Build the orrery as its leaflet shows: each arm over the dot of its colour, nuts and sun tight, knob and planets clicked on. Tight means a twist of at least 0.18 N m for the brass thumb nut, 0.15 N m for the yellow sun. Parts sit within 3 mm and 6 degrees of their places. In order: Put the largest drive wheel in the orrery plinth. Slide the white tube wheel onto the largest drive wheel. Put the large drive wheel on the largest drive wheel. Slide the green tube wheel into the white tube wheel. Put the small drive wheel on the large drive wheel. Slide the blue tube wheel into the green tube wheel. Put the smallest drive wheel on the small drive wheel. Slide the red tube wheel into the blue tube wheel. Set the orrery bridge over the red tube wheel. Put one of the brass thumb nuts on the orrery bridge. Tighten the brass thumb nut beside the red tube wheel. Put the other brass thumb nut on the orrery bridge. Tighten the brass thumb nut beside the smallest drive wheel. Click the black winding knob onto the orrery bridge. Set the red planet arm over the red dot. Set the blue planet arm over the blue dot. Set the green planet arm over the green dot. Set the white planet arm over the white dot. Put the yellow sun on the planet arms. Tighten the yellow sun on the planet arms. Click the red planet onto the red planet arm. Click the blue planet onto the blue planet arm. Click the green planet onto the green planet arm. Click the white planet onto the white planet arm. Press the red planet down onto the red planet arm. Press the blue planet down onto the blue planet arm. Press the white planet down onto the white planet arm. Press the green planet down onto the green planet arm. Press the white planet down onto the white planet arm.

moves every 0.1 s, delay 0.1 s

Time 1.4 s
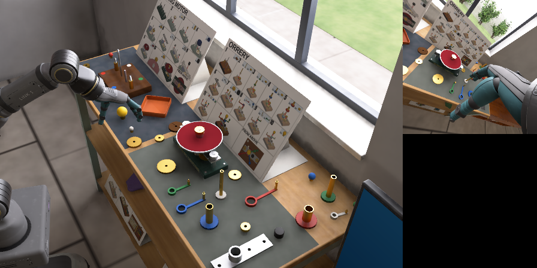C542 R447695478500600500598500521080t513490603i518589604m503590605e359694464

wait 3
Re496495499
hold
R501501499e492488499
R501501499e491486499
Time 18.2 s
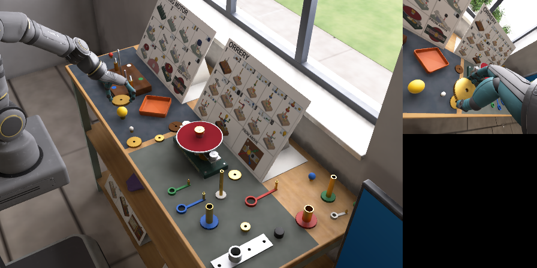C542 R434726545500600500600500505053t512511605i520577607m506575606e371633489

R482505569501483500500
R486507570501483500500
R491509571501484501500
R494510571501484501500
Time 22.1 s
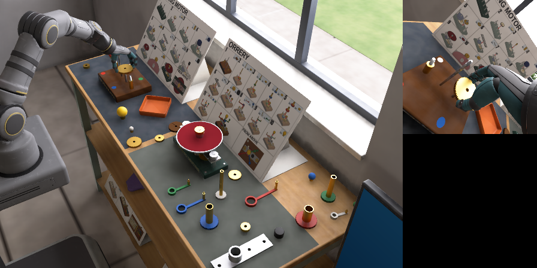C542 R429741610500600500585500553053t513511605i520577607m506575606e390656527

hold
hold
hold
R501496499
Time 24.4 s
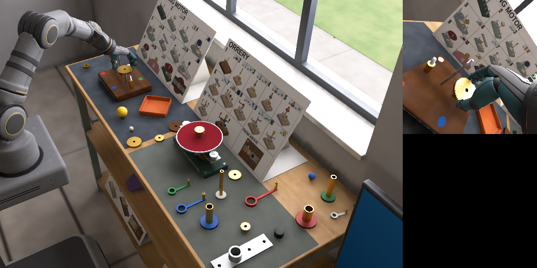C542 R428742610500600500585500553053t513511605i520577607m506575606e390656528

R500506499
R501506499
R501507499
R501507499
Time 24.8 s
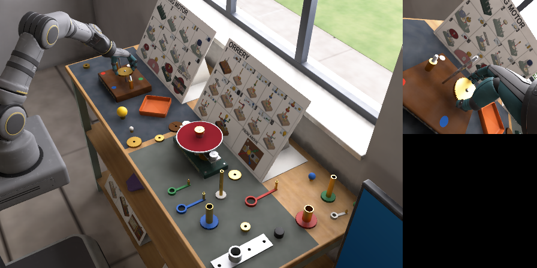C542 R428744610500600500585500553053t513511605i520577607m506575606e390657528

R500507499
R500506499
R500506499
R501506499
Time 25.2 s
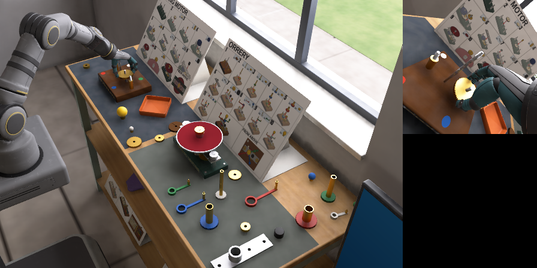C542 R428747610500600500585500553053t513511605i520577607m506575606e390658529

R501507499
R501507499
R501507499
R500506499
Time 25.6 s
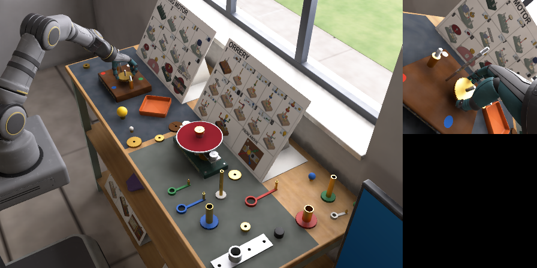C542 R428749610500600500585500553053t513511605i520577607m506575606e390659530

R500506499
R500506499
R500507499
R501507500
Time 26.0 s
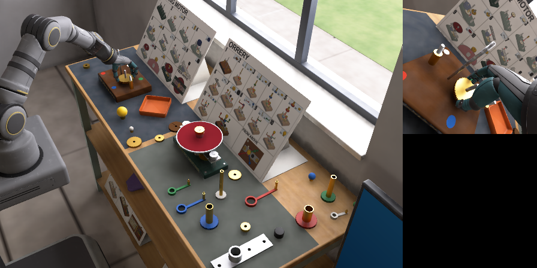C542 R428752610500600500585500553053t513511605i520577607m506575606e389660531

R501505500
hold
R500500499
hold
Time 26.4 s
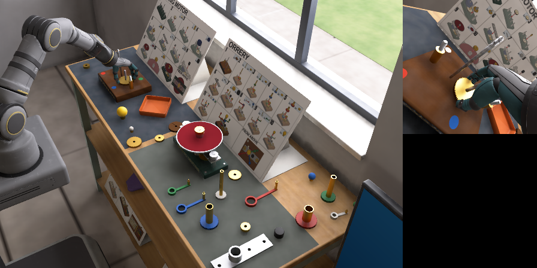C542 R428754610500600500585500553053t513511605i520577607m505575606e390661532

hold
hold
R501499499t500509499m499491499
Rt500503500m500497500
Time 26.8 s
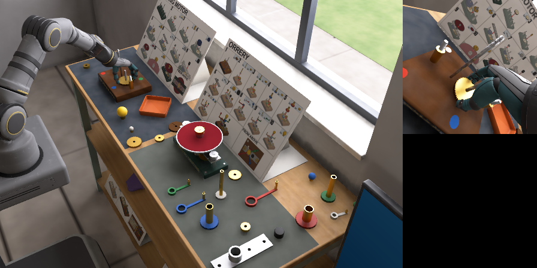C542 R428754610500600500585500553053t513511605i520577607m505575606e389661532

Rt500499500i500501500m500501500
Rt500499500i500502500m501501500
Rt500498500i500503500m500502500
Ri500501500m500502500
Ri500499500
Rt500499500i500497500m501500500
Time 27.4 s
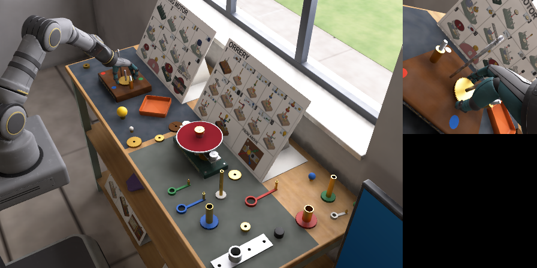C542 R428754610500600500585500553058t513508605i520579607m505578606e389661532

Rt500494500i500500499m500499500
hold
Rt500495500
Ri500500499
Ri500499499
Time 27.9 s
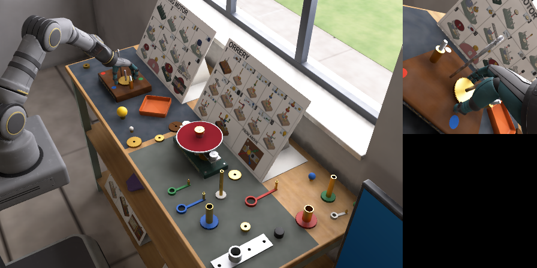C542 R428754610500600500585500553063t513502605i520578606m505577606e389661532

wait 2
R501489499
R502478497t500501499i500497500m500498499
R505461492t500506499i500491500m500492499
R509451484500501501500t500511500i500488500m500488500
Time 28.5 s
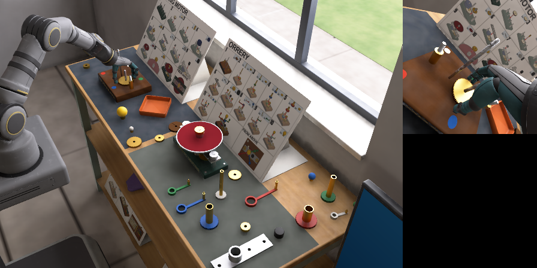C542 R428751610500600500585500553062t513502605i520577605m505577606e389660531

R516446473500503501500t500513500i500488500m500488500
R523448463500504500500t500512500i500489500m500489500
R529455454500505500500t500509500i500495500m500495500
R533463448500505500500t500503500i500497500m500496500
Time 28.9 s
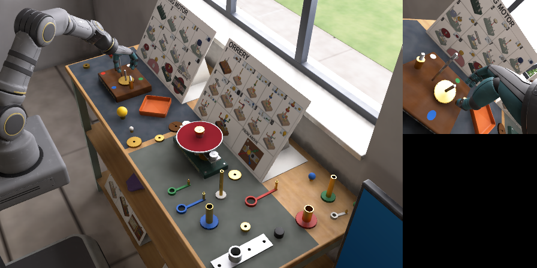C542 R432736603500600500586500551035t513515604i520562605m505563605e389651522

R535471444500506501500t500503500
R537477442499506501500i500497500m500498500
R538482440499507500500t500501500i500499500
R539486439499507500500t500503500i500498500m500498500
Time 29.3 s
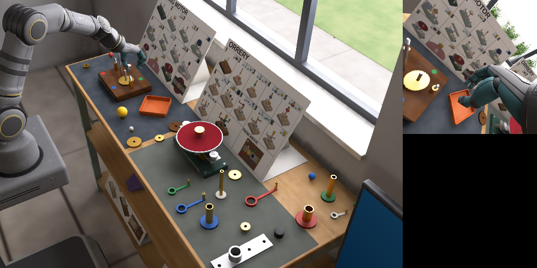C542 R443725586500600501589500546027t513519604i520559605m505559605e389642510

R539489438500507500500t500501500i500501500m500500501
R539492438500507500500m500501500
R539494438500506500500t500499500i500501500m500501500
R539496438500506500500
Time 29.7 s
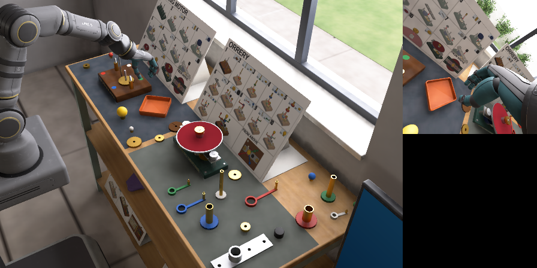C542 R455721567500600501592500539025t513521604i520558605m505558606e387638501

R539498438500507500500
R539500438499507500500
R539501438499507500500
R539502438500507500500
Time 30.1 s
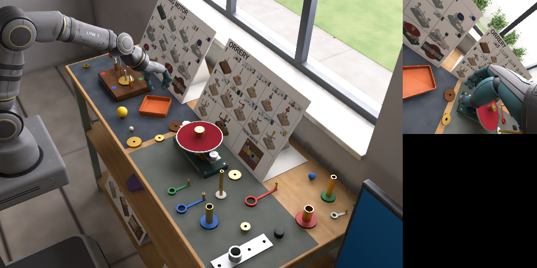C542 R468720547500600501595500532026t513520605i520559605m505559605e388637494

R539503438500506500500e516504480
R539504438500506500500
R539505438500506500500
R539506438500507500500
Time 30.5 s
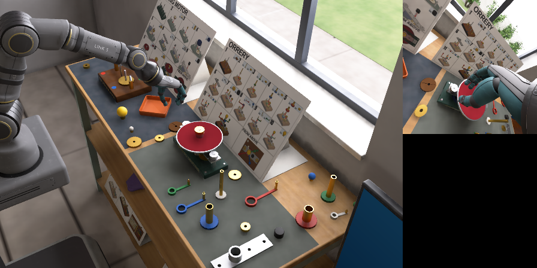C542 R480721528500600500597500526026t513520605i520559605m505559605e393638489

R539508439500507500500
R539508439500507500500
R539509439500507500500
R538509439500507500500
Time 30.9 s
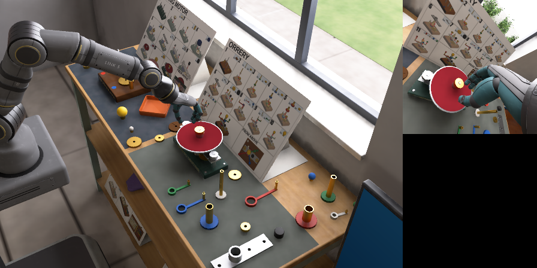C542 R493724508500600500598500519026t513520605i520559605m505559605e400642482

R538510438500507500500
R538511439500506499500
R537512440500506499500
R535513444500506499500
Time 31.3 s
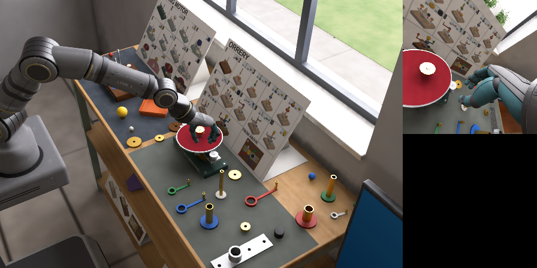C542 R505727489499600501599501511026t513520605i520559605m505559605e408648474

R530512453500505500500
R523510464499504500500
R514506477
R507503489
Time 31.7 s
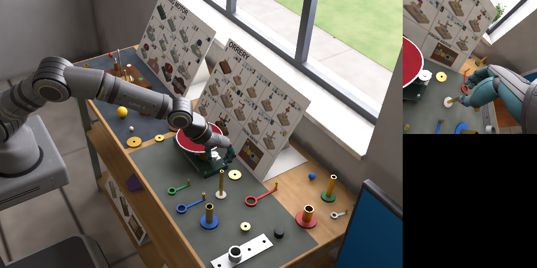C542 R515731473499600501600501506026t513520605i520559605m505559605e415657468

hold
hold
hold
hold
hold
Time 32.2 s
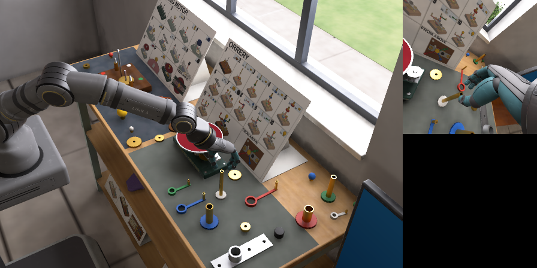C542 R517732470499600500600501505026t513520605i520559605m505559605e417659467

hold
hold
hold
hold
R500500501
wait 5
R499508500
R498518499
R498529499
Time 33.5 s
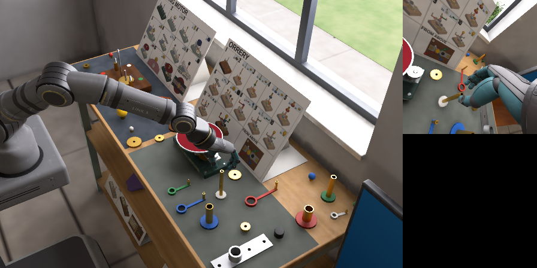C542 R517733470499600500600501505026t513520605i520559605m505559605e417659467

R499534499
R500533499
R500528500t500503500i500497500m500497500
R500519500t500505500i500495500m500495500
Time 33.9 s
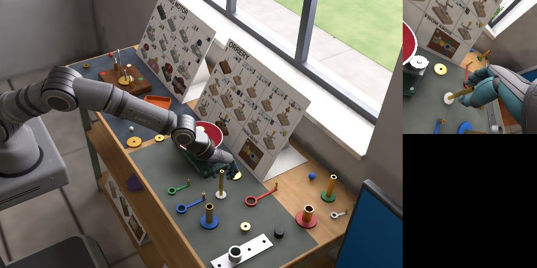C542 R516742470499600500600501505026t513520605i520559605m505559605e419663467

Rt500505500i500495500m500495500
R500504500t500505500i500495500m500494500
Rt500504500i500495500m500494500
Rt500504500i500495500m500494500
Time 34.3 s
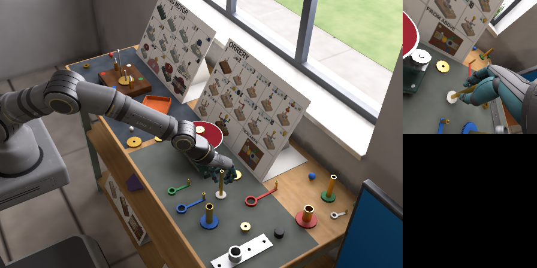C542 R516747470499600500600501505014t513526605i520552605m505552606e420665467

Rt500504500i500494500m500494500
Rt499505500i500494500m500494500
Rt499500500i500494500m500499500
Rt500503499i500499499m500498498
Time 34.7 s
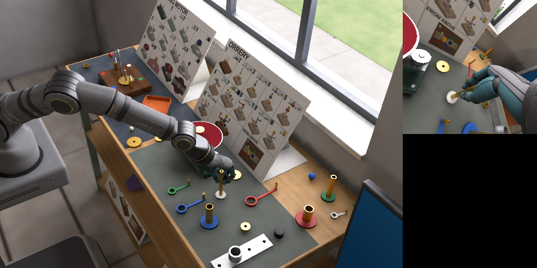C542 R516747470499600500600501505005t513529605i520546606m506547607e420665467

Rt501507497i499498498m500496497
Ri499500499
Rt500506499
Rt499505499
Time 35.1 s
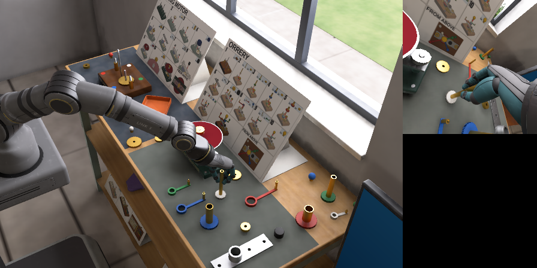C542 R516747470499600500600501505004t514530604i520546605m506547605e420665467

Ri500498499m499497499
R499494501
R499485501
R494472506500499500500
R488459513500497500500
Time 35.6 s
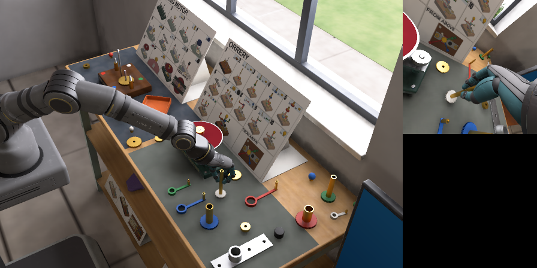C542 R516745470499600500600501505004t513530605i520545605m505547606e420664467

R478453523500495500500e474466502
R470452533500493500500e468462504
R463458540500491500500m500496498e464462507
R459463546500489500500t500506498
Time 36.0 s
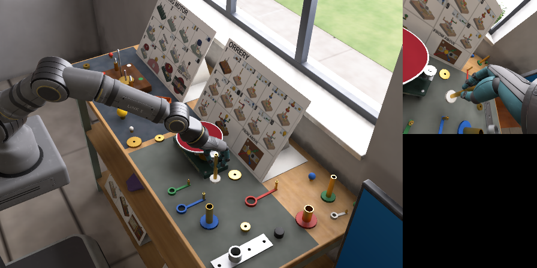C542 R511732475500600500600500509004t513530605i520545605m505547606e413654468

R457469549500489500500t500507498m500495498
R456473551500488501500
R456477553501488501500
R456480554501488501500
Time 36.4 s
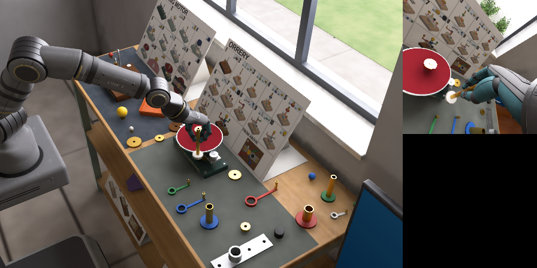C542 R498721490501600500598499520003t513530604i520545605m505547606e401643472

R456483555501488501500
R457485556500488501500
R458486557500488501500
R458487558500488501500
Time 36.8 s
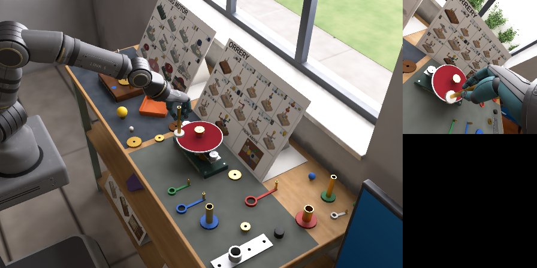C542 R484715507500600500594500533003t513530604i520545605m505547606e390637477

R459488559500488501500
R460489559500487500500
R461491560500487500500
R462491560500488500500
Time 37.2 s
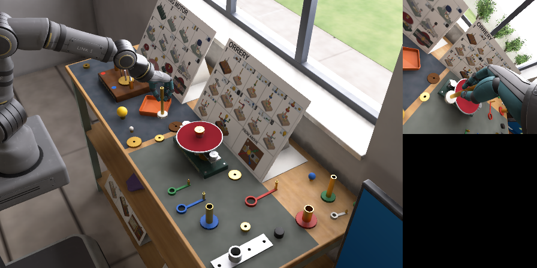C542 R470711526500600500589500545003t513530604i520545605m505547606e382634483

R463492561500488501500
R464493561501488501500
R465494562501487501500
R466494562501488500500
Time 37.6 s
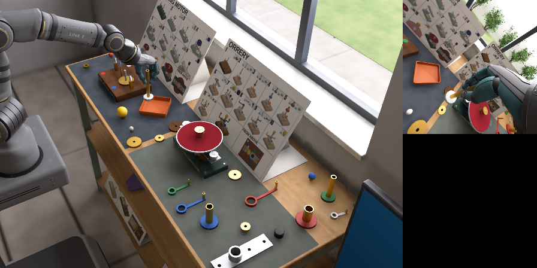C542 R458709545500600500582500557003t513530604i520545605m505547606e378633486

R466495563500488500500
R467495563500488500500
R468496564500488500500
R469496564501487500500e528511517
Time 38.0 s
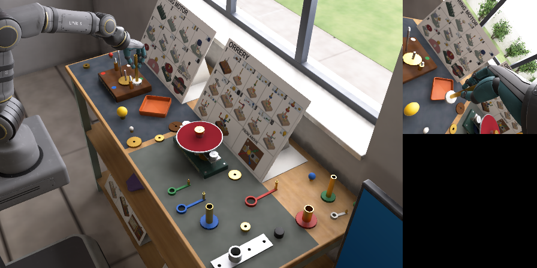C542 R447707565500600500574500567003t513530604i520545605m505547606e382634489

R470497565501487500500t499505498
R471497565501488500500i500499500m500496498
R472498565500488500500
R472499566500488500500
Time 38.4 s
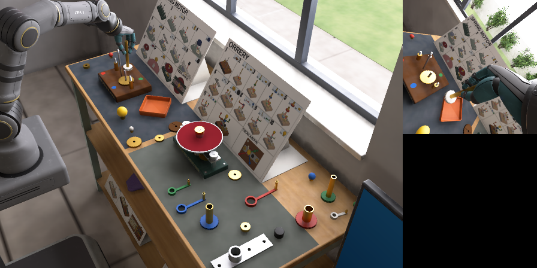C542 R437706586500600500564500577003t513530604i520546605m505547606e390638496

R473500565501488500500t499506498
R475500564501488500500i499498499m499495497
R479501557501490500500
R483501547501491500500m500495498
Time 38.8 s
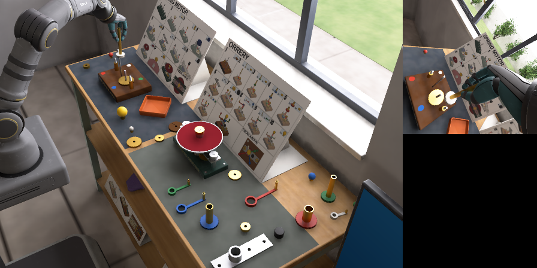C542 R428706607499600499553501585003t513530604i520545605m505547605e397646509

R489502532
R494501517
Rt498504499i500499500m500496498
R500499501
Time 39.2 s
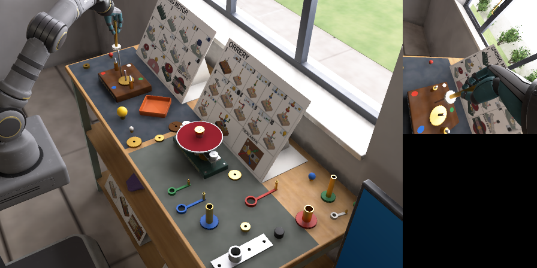C542 R423707620499600500547501588003t513530604i520545605m506547606e399653519

hold
Rt499505499
hold
hold
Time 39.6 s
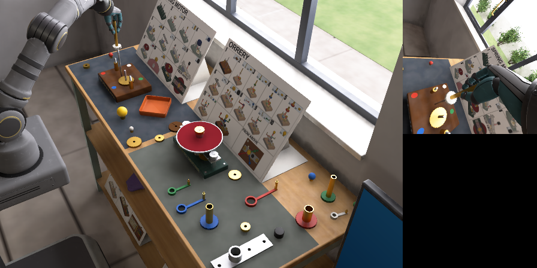C542 R423707620500600500547500588004t513529604i520545605m506546605e398654519

hold
hold
hold
hold
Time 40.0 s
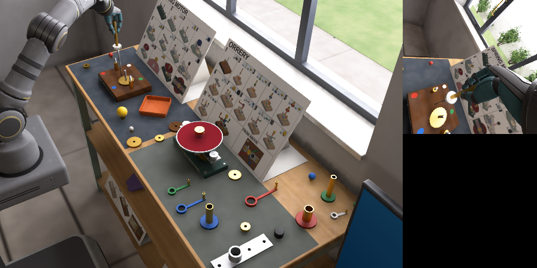C542 R423707620500600500547500588004t513529605i520545605m506547605e398654519

R501498498t500506498
hold
hold
hold
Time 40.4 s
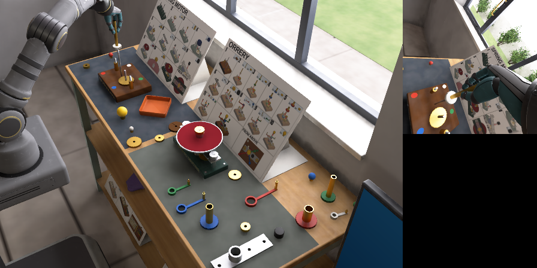C542 R423706620500600500547500588003t513530604i520545605m506547606e398653519

hold
hold
hold
hold
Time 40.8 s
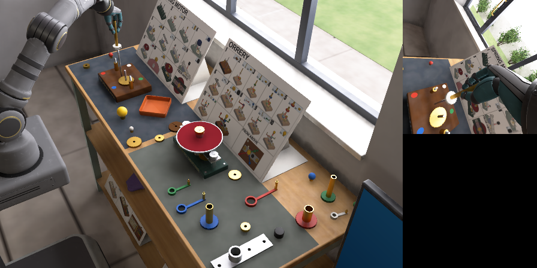C542 R423706620500600500547500588003t513530604i520545605m506547606e398653519

R501501500
R501503500
R501505500
R501506500
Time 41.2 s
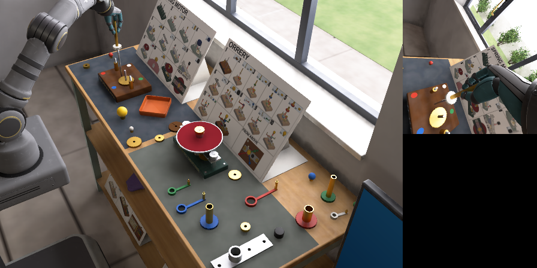C542 R423707620500600500547500588003t513530604i520545605m506547606e399654519

R501507499
R501508499
R501508499
R501506499
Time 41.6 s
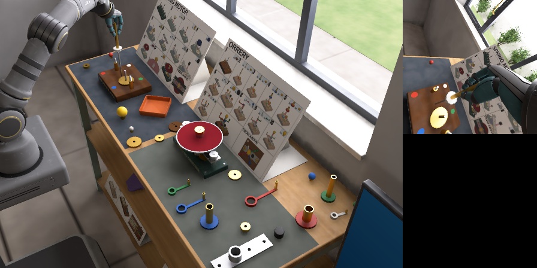C542 R423709620499600500547500588003t513530604i520545605m506547606e399654519

R501504499
hold
hold
hold
